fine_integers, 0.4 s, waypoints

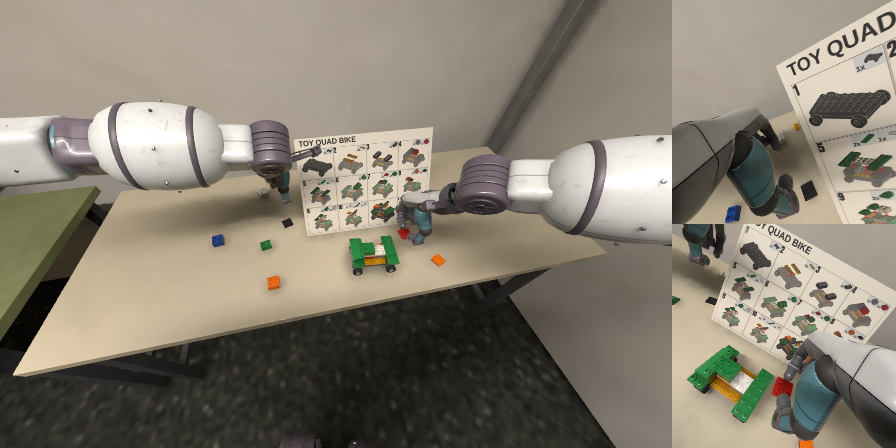R 612 -145 107, -18 7 -98, 93 34 -15, 13, tips 24 34 134, 26 79 136, 9 56 80. L 705 230 136, 1 0 -100, -81 -59 -1, 26, tips 24 -26 133, 25 -90 135, 9 -55 93. Base. Head 6 51. Camera 219 9 605, 63 7 -77, 11 -99 0
61198,-14514,10686,-17072,-24050,680,1329,2393,3359,13446,2595,7895,13594,894,5561,7991,70468,23030,13550,-27943,14298,-190,2613,2434,-2588,13312,2499,-9000,13484,888,-5483,9264,0,0,0,1093,8854

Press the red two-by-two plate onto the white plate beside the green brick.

58698,-8523,9299,-18362,-22577,982,0,2515,4875,12805,2856,6422,12890,894,5561,7891,70455,23003,13563,-27945,14307,-197,2639,2437,-2581,13314,2505,-8961,13477,889,-5498,9197,5,3,2,1089,8854
